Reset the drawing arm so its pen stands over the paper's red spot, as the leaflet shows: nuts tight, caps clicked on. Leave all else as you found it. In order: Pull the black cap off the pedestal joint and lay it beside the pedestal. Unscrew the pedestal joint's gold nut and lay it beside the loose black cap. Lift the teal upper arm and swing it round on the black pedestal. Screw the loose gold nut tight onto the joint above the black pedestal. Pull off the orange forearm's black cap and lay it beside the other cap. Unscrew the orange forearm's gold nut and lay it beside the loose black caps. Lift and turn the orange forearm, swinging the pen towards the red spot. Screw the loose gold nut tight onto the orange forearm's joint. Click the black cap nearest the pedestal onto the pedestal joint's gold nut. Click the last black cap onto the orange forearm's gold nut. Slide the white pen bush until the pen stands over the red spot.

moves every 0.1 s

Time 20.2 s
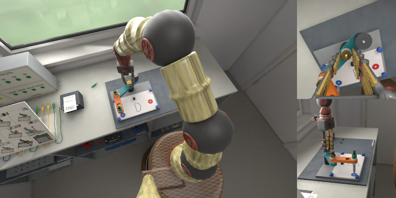C565 R472689372500600500600500493036e514550304

R501498499500560500500
R501499499500561500500
R501499499500560500500
R502498499500560500500
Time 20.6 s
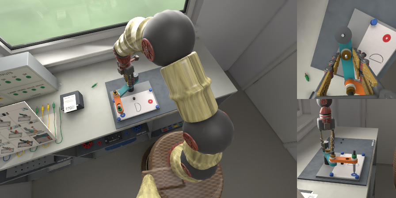C565 R472689372500600500570500428036e514550304

R502498499500560500500
R501498499500561500500
R501499499500561499500
R501498499500560499500
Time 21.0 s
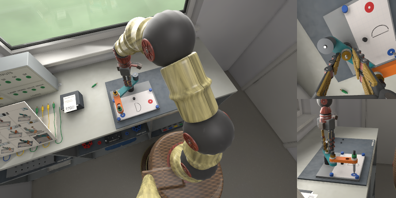C565 R472689372500600500493500400036e514550303

R501498499500560500500
R501498499500560501500
R502498499500561500500
R502498499500561500500
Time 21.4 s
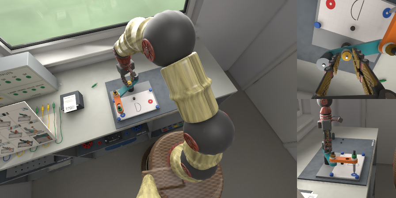C565 R473689372500600500422500438036e515550303

R501498499500560500500
R500498499500560500500
R501498499500560500500
R501498499500560500500
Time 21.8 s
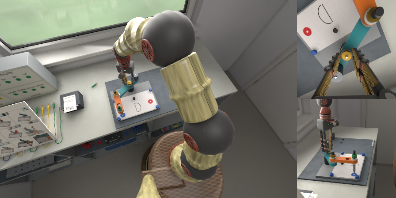C565 R472689372500600500404500526036e514550303

R501498499500560500500
R501498499500561500500
R501498499500561500500
R501498499500560500500
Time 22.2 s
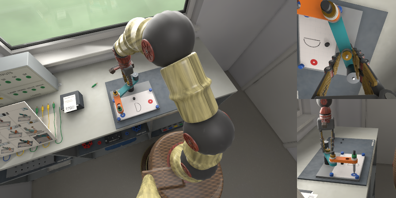C565 R472689372501600500455500589036e514551303

R501498499500560500500
R501498499500560500500
R501499499501561500483
R501498499501561500500
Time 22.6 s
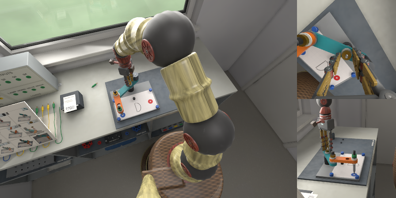C565 R472689372500600500536500593036e514551303

R501498499500557500500
R501498499500537500500
R501498499500515500500
R501498499
